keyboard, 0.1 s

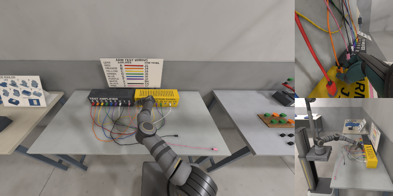R -84 704 639, 0 79 62, -100 0 -1, 3, tips 16 28 104, 13 50 105, 6 37 53. Base. Camera 760, 0 70 72, 100 0 0

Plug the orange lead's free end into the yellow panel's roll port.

> d3 r9 s9 e1 z2 thumb 0 -2 0
